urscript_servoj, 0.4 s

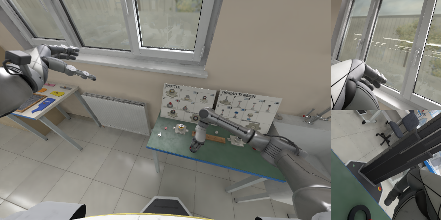R joints 39 40 -53 94 93 -95 -126, 498 -174 855, 6 27 -96, -99 13 -2, 33, tips 13 17 134, 16 85 136, 7 47 80, -11 43 71. L joints -57 105 84 144 -140 60 -44, 495 306 1394, 77 -44 -47, -63 -66 -41, 104, tips 9 10 133, 25 -112 135, 6 -113 135, -11 -113 131. Torso joints 856. Base. Camera 135 5 1556, 69 4 -72, 5 -100 0
servoj([0.6876, 0.6998, -0.9196, 1.6413, 1.6296, -1.6506, -2.1961]) # right
rq_move(174) # right
set_thumb([0.013, 0.017, 0.134]) # right
set_index([0.016, 0.085, 0.136]) # right
set_middle([0.007, 0.047, 0.080]) # right
set_ring([-0.011, 0.043, 0.071]) # right
servoj([-1.0001, 1.8377, 1.4577, 2.5154, -2.4397, 1.0481, -0.7700]) # left
rq_move(0) # left
set_thumb([0.009, 0.010, 0.133]) # left
set_index([0.025, -0.112, 0.135]) # left
set_middle([0.006, -0.113, 0.135]) # left
set_ring([-0.011, -0.113, 0.131]) # left
set_torso([0.856])
set_base([0.000, 0.000, 0.0000])

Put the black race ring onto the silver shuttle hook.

servoj([0.6872, 0.6473, -0.9462, 1.5328, 1.6401, -1.6762, -2.3354]) # right
set_index([0.016, 0.085, 0.135]) # right
servoj([-0.9996, 1.8371, 1.4581, 2.5165, -2.4396, 1.0484, -0.7698]) # left
set_base([0.000, 0.000, -0.0001])
